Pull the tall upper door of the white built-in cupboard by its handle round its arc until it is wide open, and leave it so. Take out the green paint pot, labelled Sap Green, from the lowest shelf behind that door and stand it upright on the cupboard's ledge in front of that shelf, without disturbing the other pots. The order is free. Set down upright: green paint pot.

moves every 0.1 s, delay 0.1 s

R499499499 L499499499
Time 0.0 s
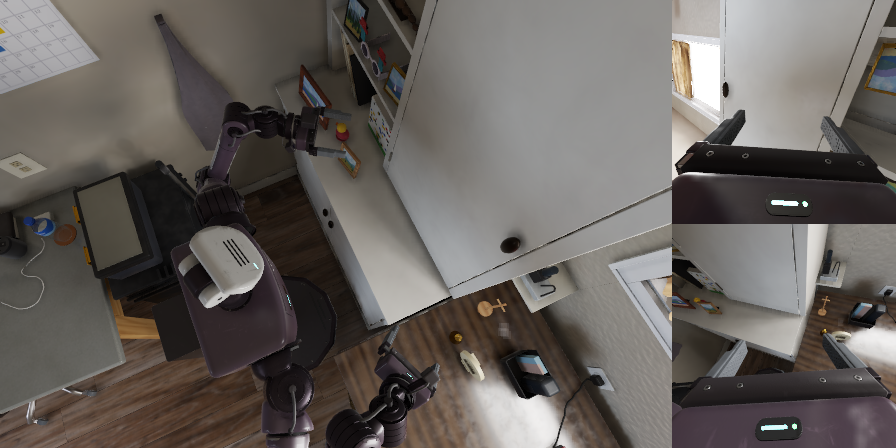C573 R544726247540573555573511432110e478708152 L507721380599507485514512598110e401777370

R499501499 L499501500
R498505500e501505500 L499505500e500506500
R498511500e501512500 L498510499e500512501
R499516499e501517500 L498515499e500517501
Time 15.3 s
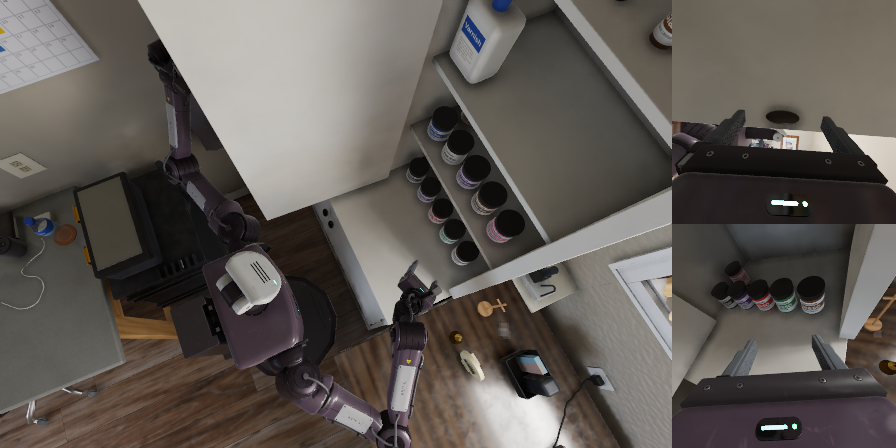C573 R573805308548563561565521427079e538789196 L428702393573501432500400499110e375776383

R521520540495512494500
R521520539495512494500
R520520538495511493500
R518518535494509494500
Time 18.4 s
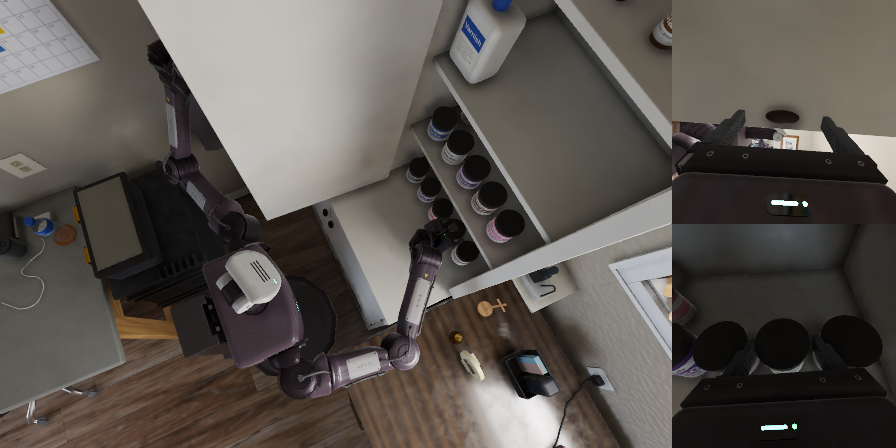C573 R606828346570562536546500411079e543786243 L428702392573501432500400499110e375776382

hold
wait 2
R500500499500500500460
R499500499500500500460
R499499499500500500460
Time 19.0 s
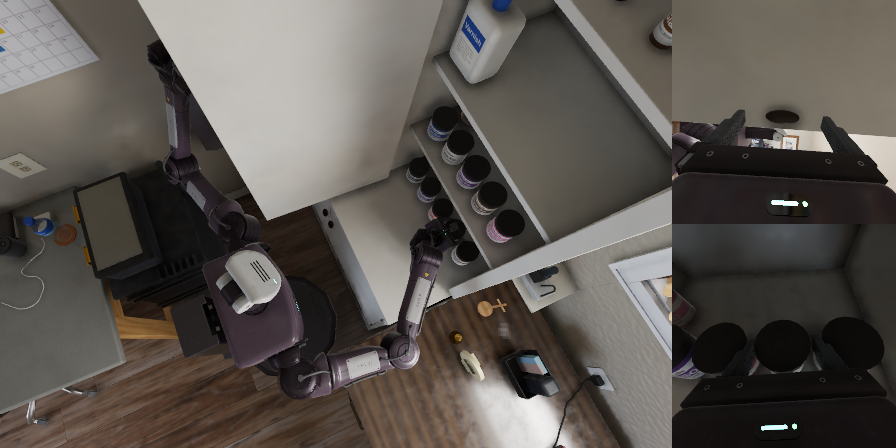C573 R607828346570562536546500411079e543786243 L428702392573501432500400499110e375776382

hold
R500499498501500500490
R500499498501500500490
R499498498500500500490
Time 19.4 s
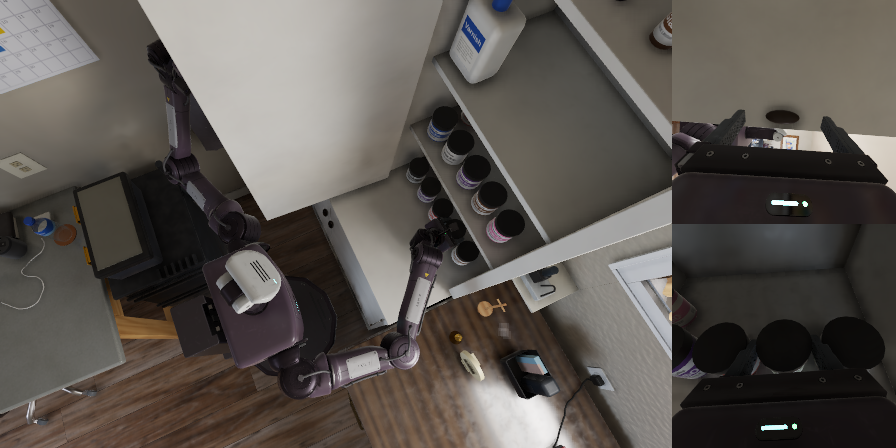C573 R607828346570562536546500411073e543786243 L428702392573501432500400499110e375776382

R495493496
R489488493
R479489489
R470492485
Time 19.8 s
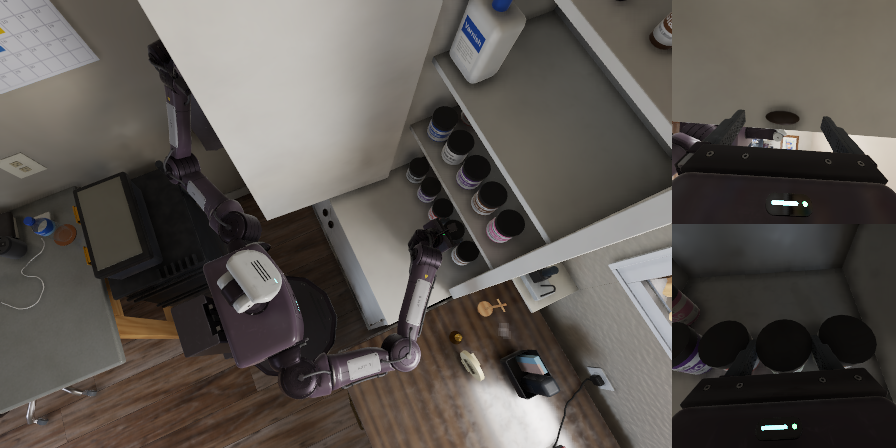C573 R602825344570562536546500411073e544787240 L428702392573501432500400499110e375776382

R463494482500498499500
R458496480500496499500
R455498479501493500500
R453498478500489500500
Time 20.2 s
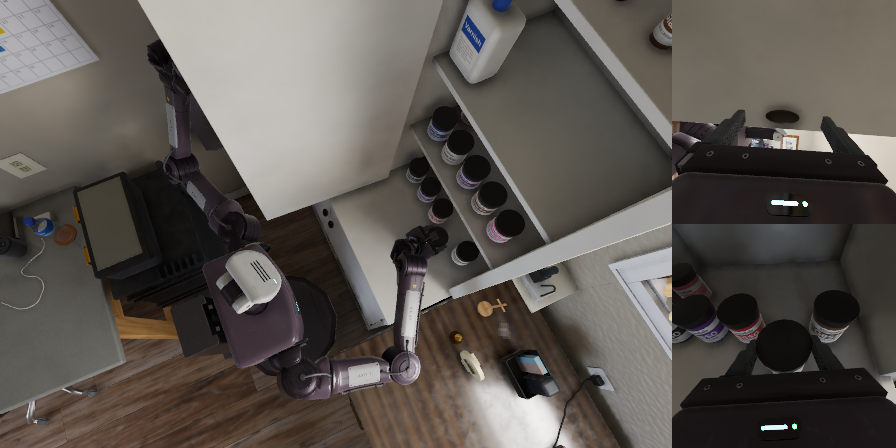C573 R584824336568561541551500414073e544792230 L428702392573501432500400499110e375776382

R453497478500487500500
R454497479500487500500
R459499482500488500500
R466501485500489500500
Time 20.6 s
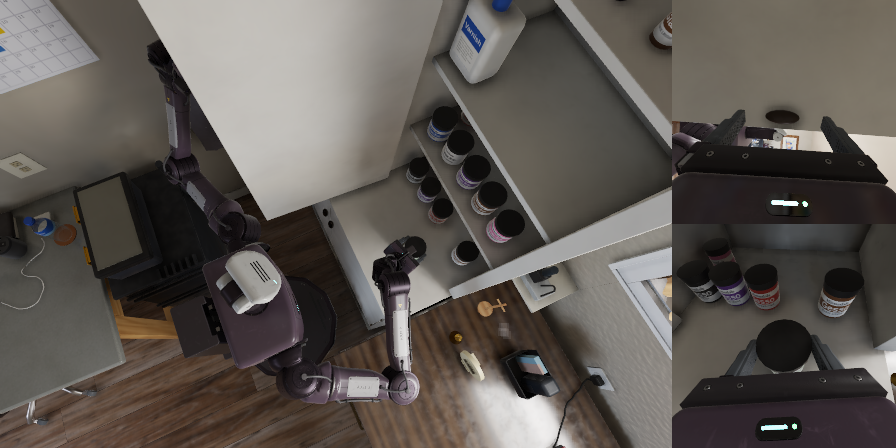C573 R565823327559561553567500425073e543794217 L428702392573501432500400499110e375776383

R477505490500493500500
R487507494500496500500
R494509497
R498508498
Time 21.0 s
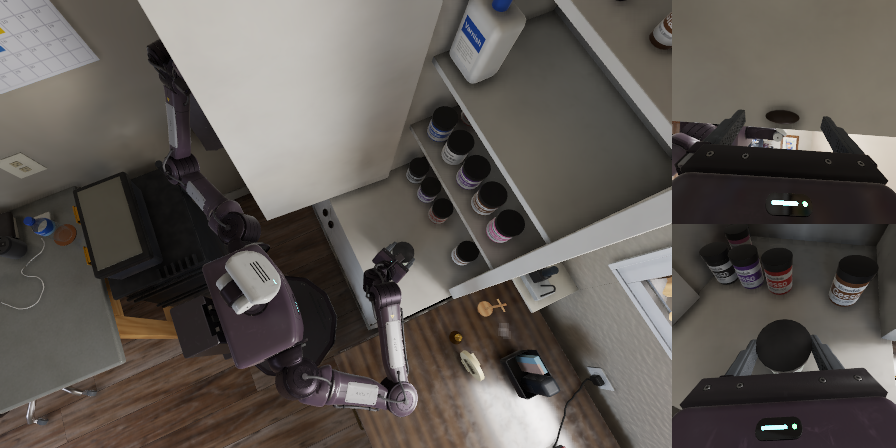C573 R558827325555562557572500431073e541795212 L428702392573501432500400499110e375776383

R499504498
hold
hold
hold
R500500499500500500537
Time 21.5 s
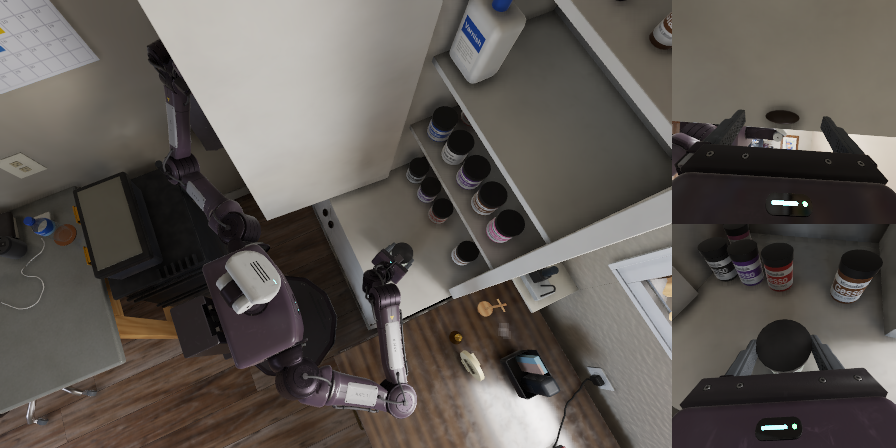C573 R558828325555562556572500431073e541795211 L428702392573501432500400499110e375776383

hold
hold
hold
hold
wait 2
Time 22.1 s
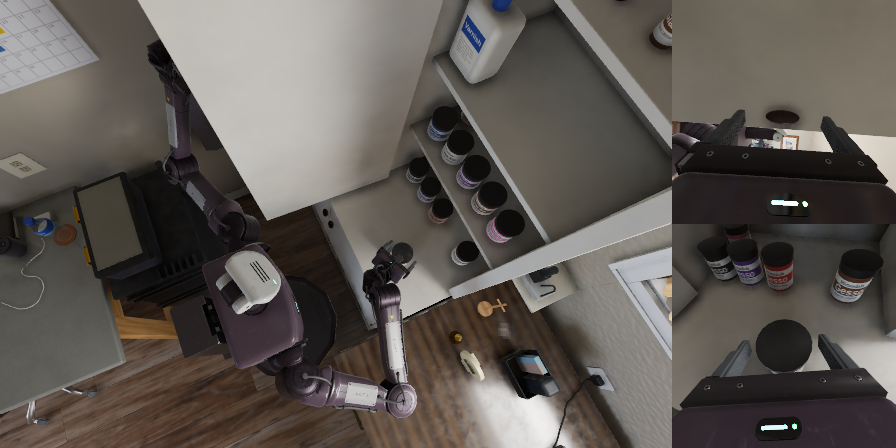C573 R558828325555562556572500431110e541795211 L428702392573501432500400499110e375776383

hold
R499498498
R496491495501499500500
R493483492501498499500
R489475489501496499500
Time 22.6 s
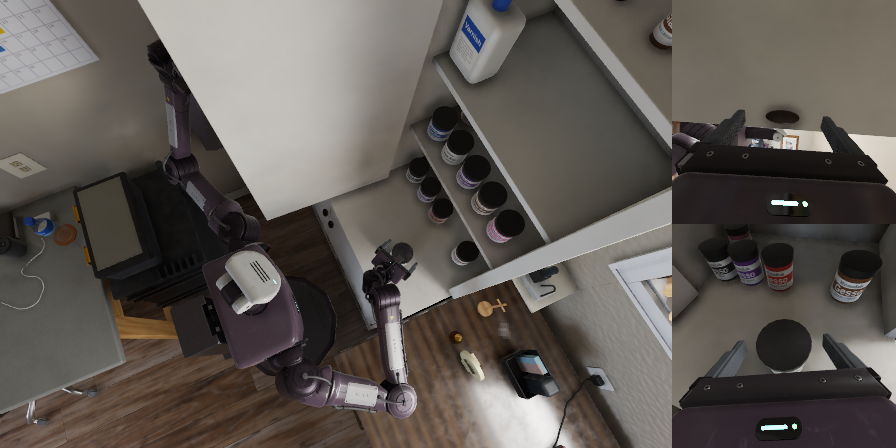C573 R557826324554561558573500431110e541794210 L428702392573501432500400499110e375776383

R487469488502494499500
R486463487503492498500
R485461486503491497500
R487464487503491497500
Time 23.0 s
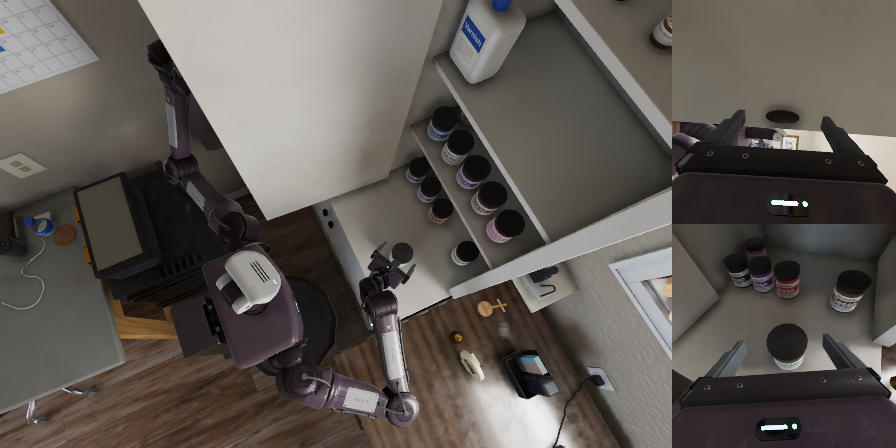C573 R551811319550558565579500439110e541789204 L428702392573501432500400499110e375776383

R489470490503492498500
R493482494502495499500
hold
hold
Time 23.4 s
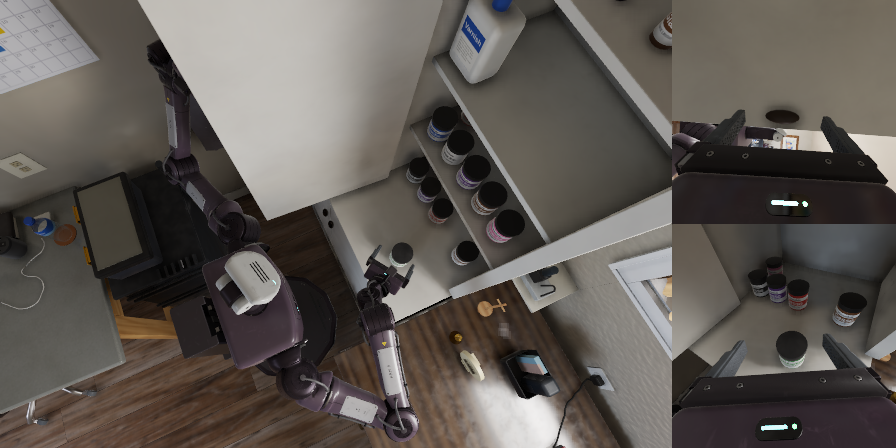C573 R547801316545554571585499447110e541786199 L428702392573501432500400499110e375776383

hold
hold
hold
hold
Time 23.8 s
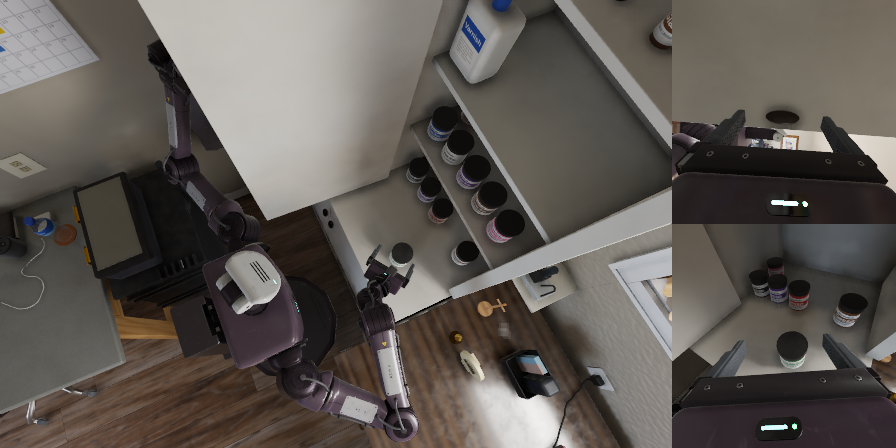C573 R547801316545554571585500447110e541786199 L428702392573501432500400499110e375776383

hold
hold
hold
hold
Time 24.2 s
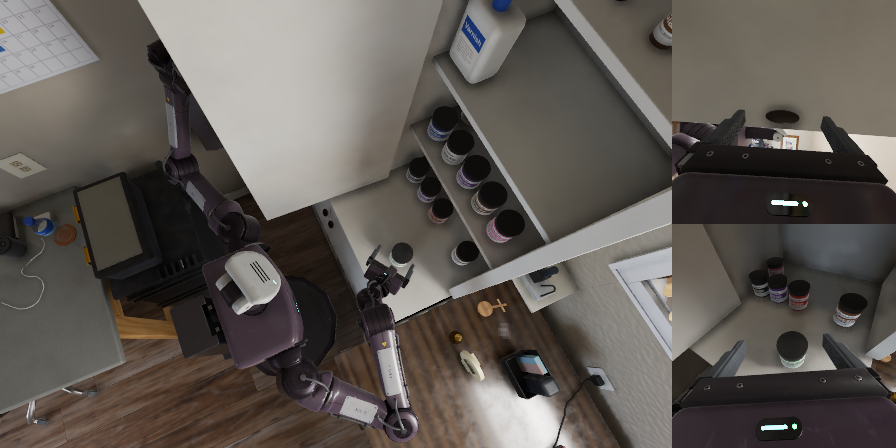C573 R547801316545554571585500447110e541786199 L428702392573501432500400499110e375776383

hold
hold
hold
hold
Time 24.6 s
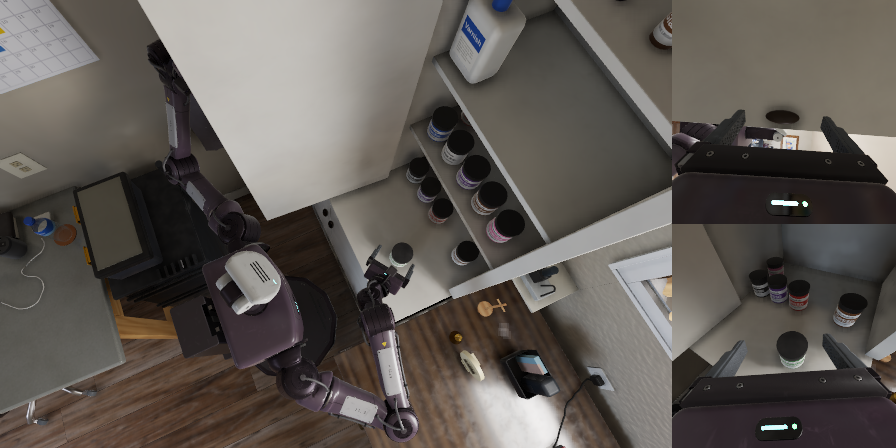C573 R547801316545554571585500447110e541786199 L428702392573501432500400499110e375776383

done
